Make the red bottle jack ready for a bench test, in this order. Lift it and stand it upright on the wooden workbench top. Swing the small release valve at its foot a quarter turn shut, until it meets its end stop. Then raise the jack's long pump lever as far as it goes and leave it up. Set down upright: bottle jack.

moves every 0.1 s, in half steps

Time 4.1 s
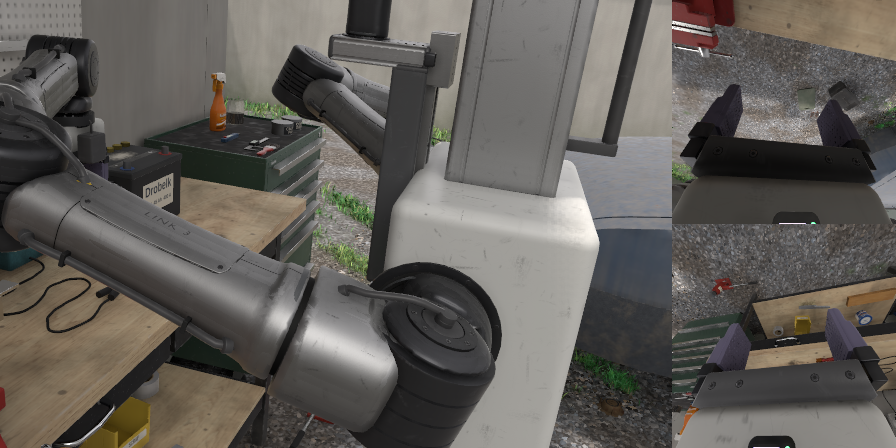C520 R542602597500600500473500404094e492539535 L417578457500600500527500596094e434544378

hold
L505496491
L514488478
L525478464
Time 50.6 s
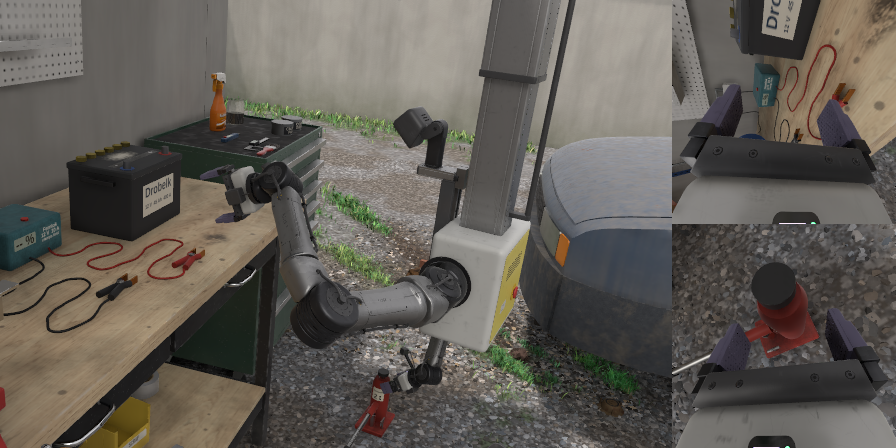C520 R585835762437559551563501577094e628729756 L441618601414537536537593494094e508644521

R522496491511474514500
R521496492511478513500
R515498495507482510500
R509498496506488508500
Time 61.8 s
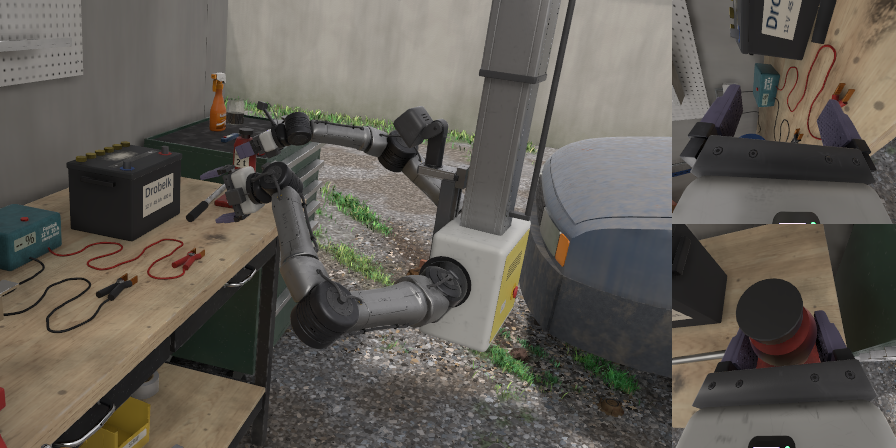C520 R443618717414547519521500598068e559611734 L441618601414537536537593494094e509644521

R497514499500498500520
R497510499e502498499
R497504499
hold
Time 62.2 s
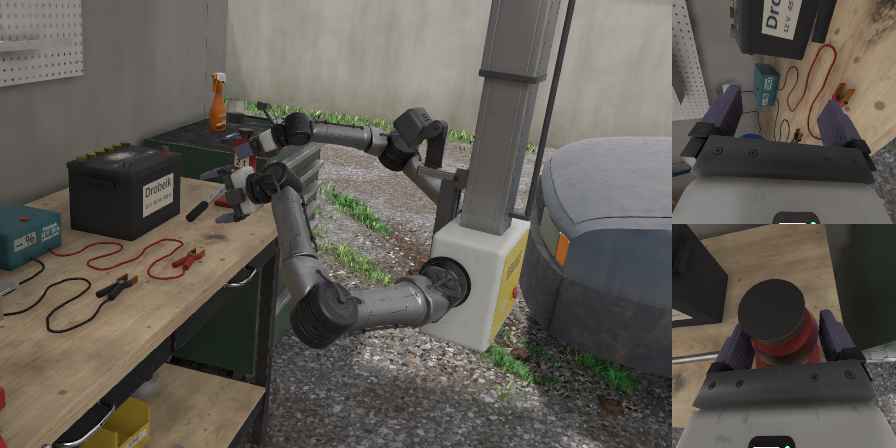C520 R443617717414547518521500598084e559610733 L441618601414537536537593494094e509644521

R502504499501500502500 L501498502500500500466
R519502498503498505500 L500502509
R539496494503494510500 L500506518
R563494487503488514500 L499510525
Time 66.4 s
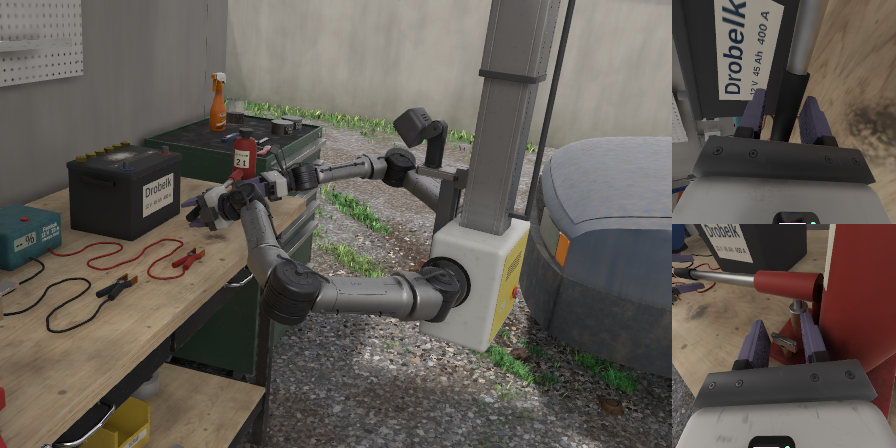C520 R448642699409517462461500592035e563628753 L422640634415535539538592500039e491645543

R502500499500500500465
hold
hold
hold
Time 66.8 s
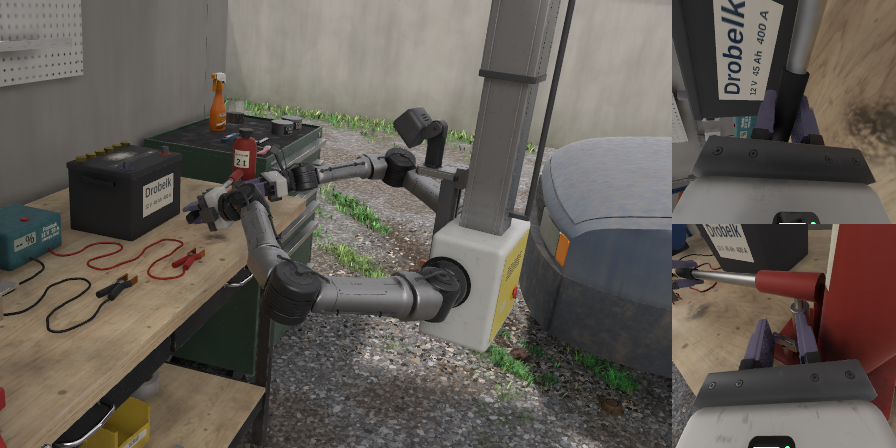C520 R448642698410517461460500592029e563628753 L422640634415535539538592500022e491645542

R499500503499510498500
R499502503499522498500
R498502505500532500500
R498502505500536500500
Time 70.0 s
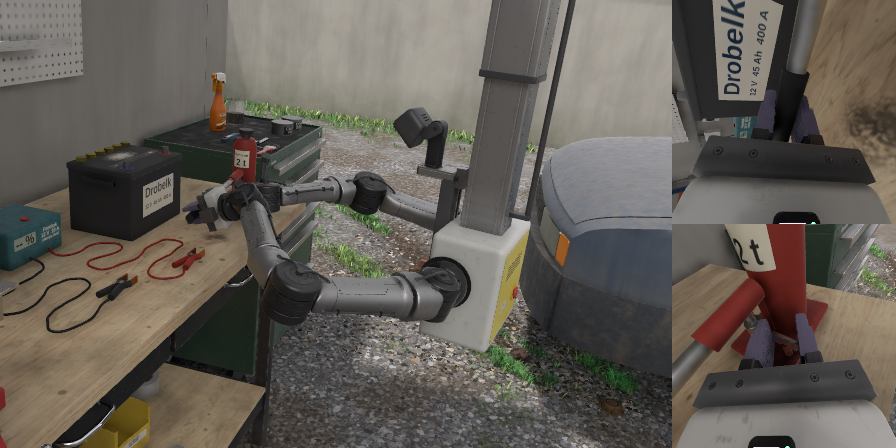C520 R450642703464517592593500537030e536637704 L422640634415535539538592500022e491645543

hold
hold
hold
R497500499
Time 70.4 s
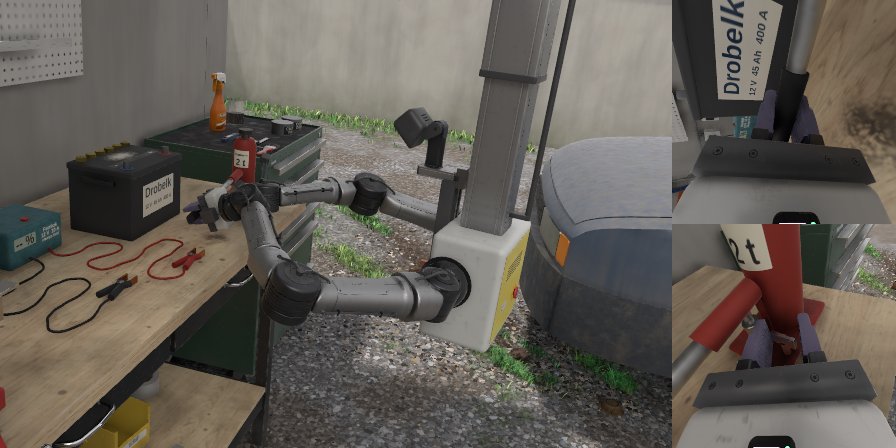C520 R451642703466517593594500534034e536637702 L422641634415535539538592500022e491645543

R502500486500500500500
R511500468500496500540 L497494499
R519496453500490500540 L497478499494500501500
R526490452500486500540 L498456496486500503500
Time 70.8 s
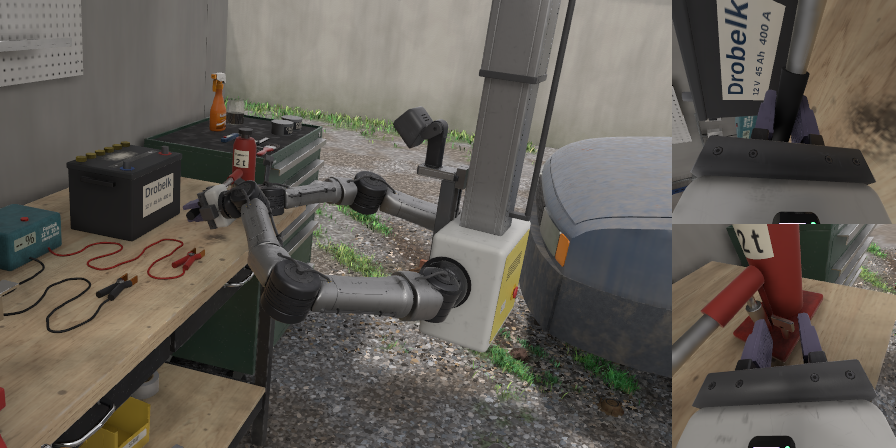C520 R454642696462517591592500539035e536637702 L422638634415536538538592497022e491644543

R531482463500480500540e513468536 L499434498478500504500e502458519
R537476475499472498540 L498420501472500507500e500448527
R540472481499468498540 L499410507469500509500e498442537
R540470481500466500540 L502404513469500509500
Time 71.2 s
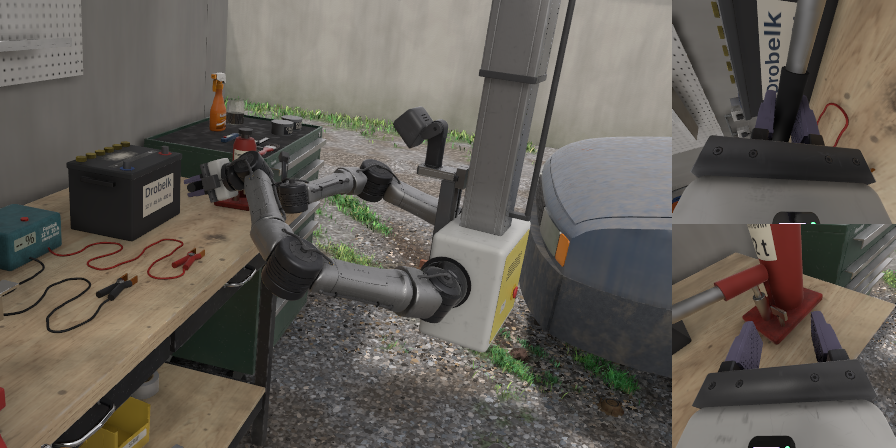C520 R462637690444518581582499557066e540630712 L422621634413540530534591476022e491634549

R540470478498466501533 L502400519466500508500
R540472478498466501500 L505402524466500508500
R538472482500468500500 L507404532467500509500
R531478485500474500500 L507408537467500509500
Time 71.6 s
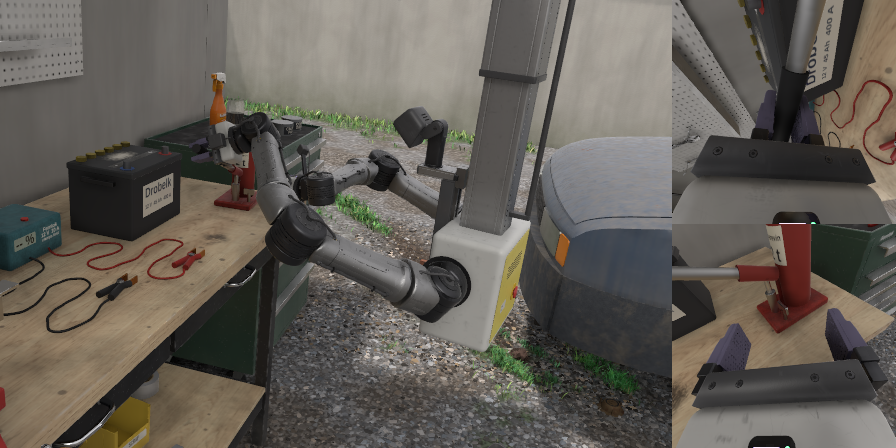C520 R470631685426517565566500575094e546624724 L423601640411541519529583453022e491620561

R522484489500482500500 L508418539469500509500e515438568
R514488491500488500500 L508428539472498507500e519444566
R508492494500492500500 L508442534477500507500e515456559
L508454530483500506500
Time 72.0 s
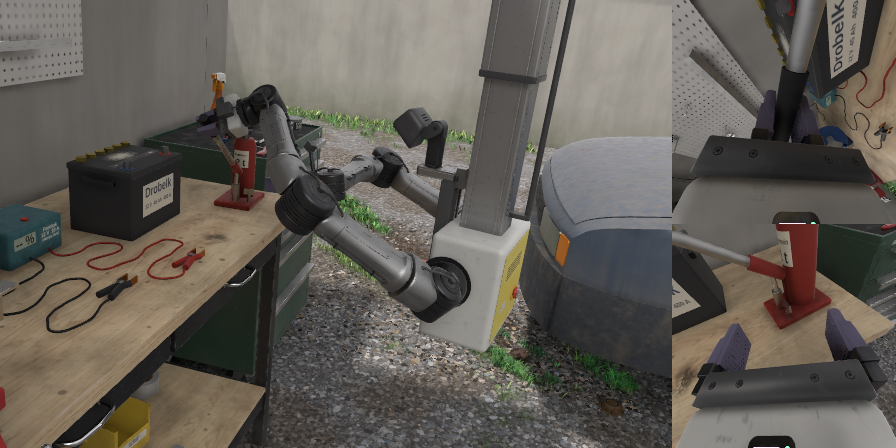C520 R473629684421517559560500580094e548623728 L425587647409541511525573437022e494609576

L504466522487500504500
L504474518491500504500
hold
hold
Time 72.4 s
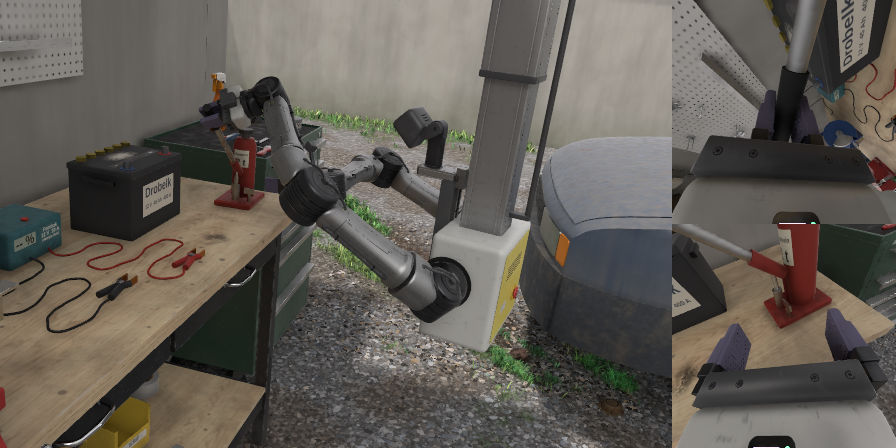C520 R473629684421517559560500580094e549623728 L425583650409540509524570433022e496606581

R498500501
hold
hold
hold
R498500501
hold
hold
R498500501 L501496502
hold
hold
L500498500500500500528
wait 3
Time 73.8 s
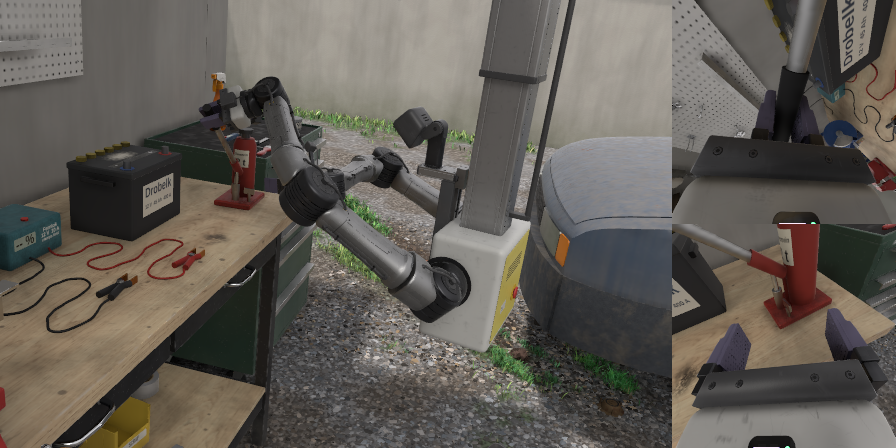C520 R473629684421518559560500580094e548623728 L425583650409539509524570433026e496606581

hold
hold
hold
hold
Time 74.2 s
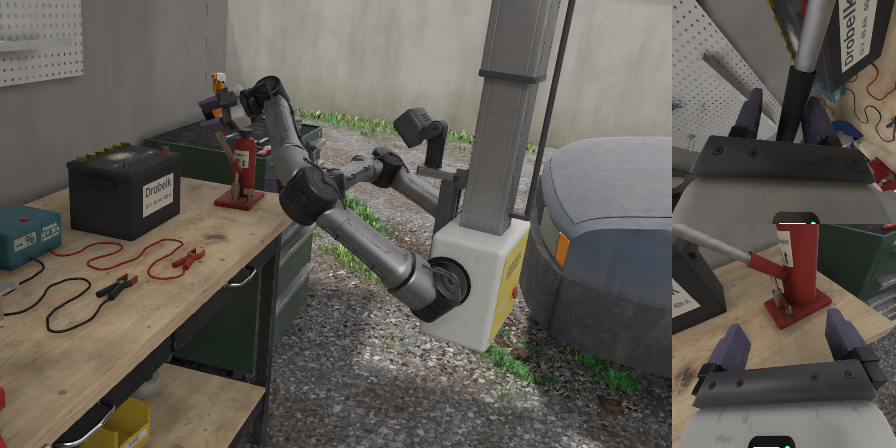C520 R473629684421517559560500580094e548623728 L425583650408539509524570433050e496605581

L508498498500500500540
L525490497500500500540
L548480494500500500540
L569474491502500499540
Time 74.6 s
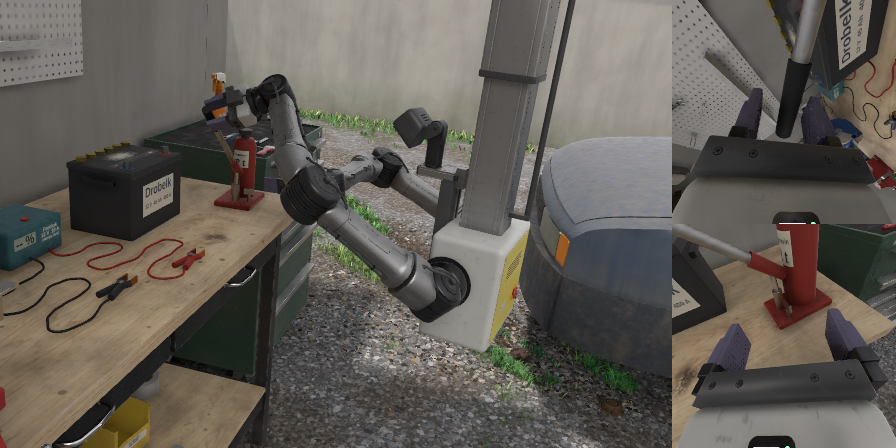C520 R473629684421517559560500580094e548623728 L431581650408539509524570433050e497604579

L577470489502500499540
L578468491502500499536e524472481
L565474493
L548482494
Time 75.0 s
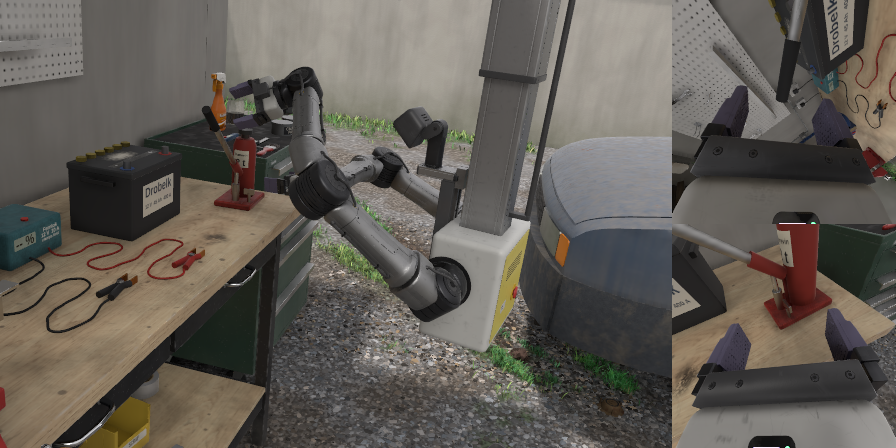C520 R473629684421517559560500580094e548623728 L446574648408539509524571434085e502599575

L530490497
L513494498
hold
hold
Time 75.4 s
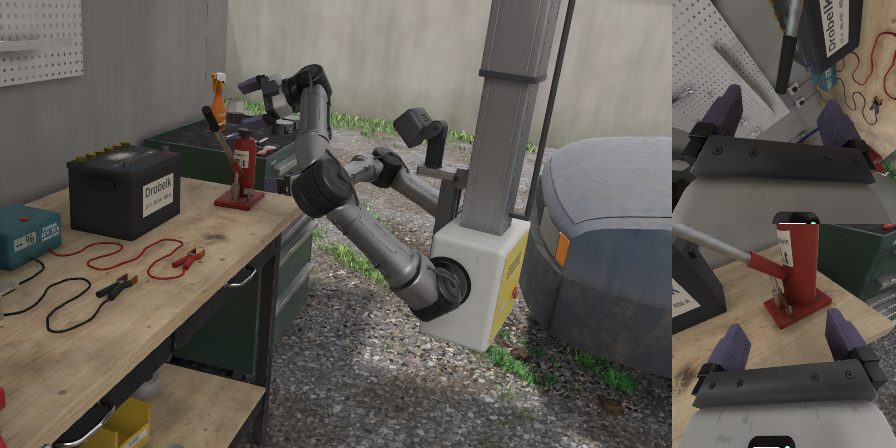C520 R473629684421517559560500580094e548623728 L450573647409540509524571434094e503598574

hold
hold
hold
hold
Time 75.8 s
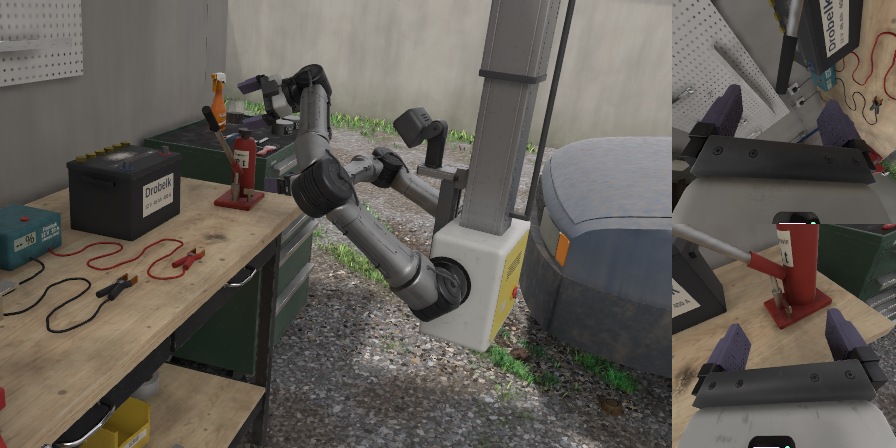C520 R473629684421517559560500580094e548623728 L450573647409540509524571434094e503598574

hold
hold
hold
hold
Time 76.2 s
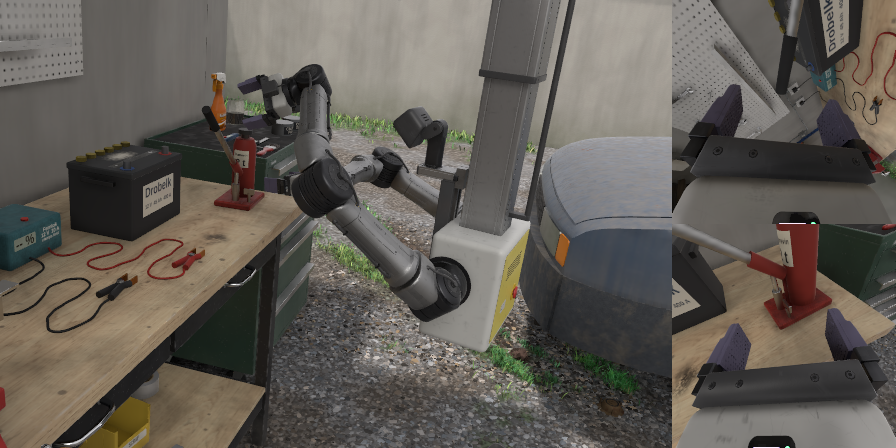C520 R473629684421517559560500580094e548623728 L450573647409540509524571434094e503598574

done
